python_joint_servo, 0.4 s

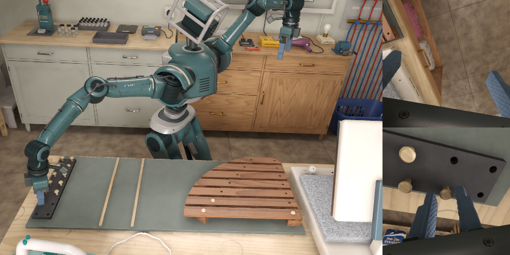R joints 73 128 -120 50 124 -60 37, -146 -788 50, -8 -11 -99, 83 -55 0, 25. L joints 152 19 -122 75 -35 102 -135, 414 117 451, 1 0 -100, 0 100 0, 110. Torso joints 408. Base. Camera 708 -1306 952, -38 75 -55, 87 48 5
right.servo_j([1.266, 2.229, -2.087, 0.881, 2.156, -1.044, 0.648])
right.gripper.move(0.025)
left.servo_j([2.651, 0.333, -2.131, 1.315, -0.603, 1.774, -2.357])
left.gripper.move(0.110)
torso.move(0.408)
base.move(0.000, 0.000, 0.000)

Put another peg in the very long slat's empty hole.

right.servo_j([1.278, 2.225, -2.099, 0.877, 2.153, -1.039, 0.648])
